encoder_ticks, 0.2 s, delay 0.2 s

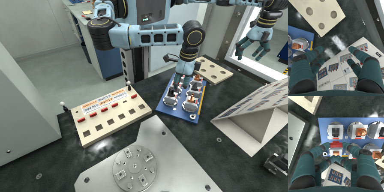R joints 86 34 -85 86 -94 93 111, 525 -141 141, 0 0 -100, -52 85 0, 25, tips 19 -20 130, 19 21 131, -19 5 126, -19 -6 127. L joints 93 27 -83 60 -93 98 81, 600 201 200, 0 0 -100, 66 75 1, 60, tips 19 38 131, 19 -38 131, -19 -38 131, -19 38 131. Torso joints 728. Base. Camera 819 -531 548, -59 39 -71, 57 82 -2
3023,2430,1085,3030,979,3102,3311,25,19,-20,130,19,21,131,-19,5,126,-19,-6,127,3101,2359,1103,2727,995,3163,2971,60,19,38,131,19,-38,131,-19,-38,131,-19,38,131,728,0,0,2048

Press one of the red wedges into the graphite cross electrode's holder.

2985,2431,1066,3029,949,3057,3310,11,19,1,121,19,-13,114,-19,-11,116,-19,11,117,3101,2359,1103,2727,996,3163,2971,59,19,38,131,19,-38,131,-19,-39,131,-19,38,131,728,0,0,2048
